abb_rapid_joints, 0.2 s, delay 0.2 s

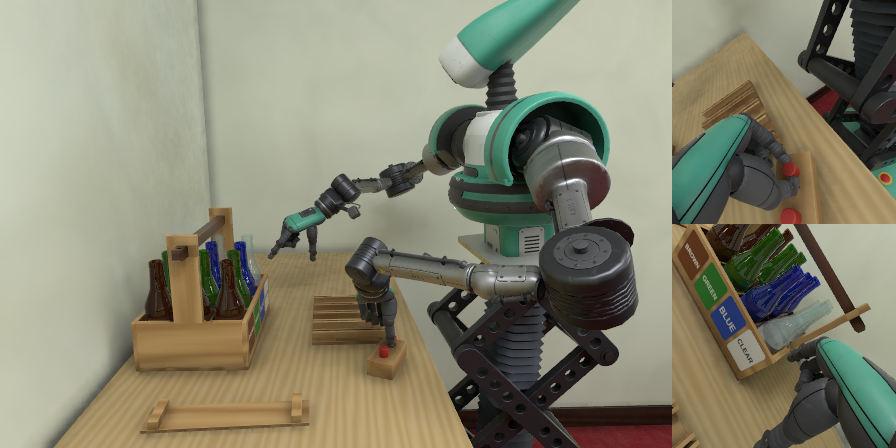R joints 48 56 -60 125 23 -64 41, 496 -144 914, 27 -13 -95, 89 41 20, 72, tips 15 -12 123, 15 105 124, 6 44 75, -10 40 66, -22 39 60. L joints 27 63 -47 121 93 -69 -54, 288 147 830, -17 2 -99, 12 99 0, 7, tips 15 -30 124, 15 -60 126, 6 -44 74, -10 -40 66, -21 -39 59. Torso joints 276. Base. Camera 430 953 1238, -4 -98 -21, -100 4 -1
T_ROB_R: MoveAbsJ [47.8,55.8,-59.9,124.7,22.5,-64.1,41.0], vmax, fine, tool0;
T_ROB_R: g_MoveTo 71.8;
T_ROB_R: Set_thumb [14.8,-12.1,123.0];
T_ROB_R: Set_index [15.5,105.5,123.6];
T_ROB_R: Set_middle [5.7,43.9,74.6];
T_ROB_R: Set_ring [-10.0,40.3,66.3];
T_ROB_R: Set_little [-21.6,38.9,59.7];
T_ROB_L: MoveAbsJ [27.0,62.9,-46.6,120.8,92.9,-69.1,-53.9], vmax, fine, tool0;
T_ROB_L: g_MoveTo 6.8;
T_ROB_L: Set_thumb [15.2,-30.1,124.4];
T_ROB_L: Set_index [15.5,-60.2,125.7];
T_ROB_L: Set_middle [6.2,-43.7,74.3];
T_ROB_L: Set_ring [-10.0,-40.1,66.2];
T_ROB_L: Set_little [-20.9,-39.0,59.4];
Set_torso [276.0];
Set_base [0.0,0.0,0.0];

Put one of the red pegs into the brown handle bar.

T_ROB_R: Set_thumb [14.9,-12.5,122.5];
T_ROB_R: Set_index [15.8,105.2,123.7];
T_ROB_R: Set_middle [5.7,43.9,74.5];
T_ROB_R: Set_ring [-10.1,40.6,65.7];
T_ROB_R: Set_little [-21.1,38.9,59.5];
T_ROB_L: MoveAbsJ [27.6,63.5,-45.9,121.8,93.7,-69.9,-53.0], vmax, fine, tool0;
T_ROB_L: g_MoveTo 0.0;
T_ROB_L: Set_thumb [16.1,-43.0,121.0];
T_ROB_L: Set_index [17.6,-45.5,121.6];
T_ROB_L: Set_middle [6.2,-43.7,70.1];
T_ROB_L: Set_ring [-10.0,-40.1,62.1];
T_ROB_L: Set_little [-20.0,-39.0,55.9];
Set_base [-0.1,0.1,0.0];
